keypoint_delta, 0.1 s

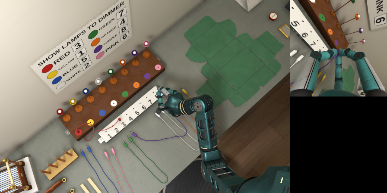R 64 1281 423, -52 52 68, 46 -50 73, 8, tips 0 -13 152, 8 5 151, -12 7 153. Base. Camera 2211, 0 96 30, 100 0 0

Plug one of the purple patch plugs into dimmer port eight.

R510546513505512490497523480t500503499i500500499m503496498
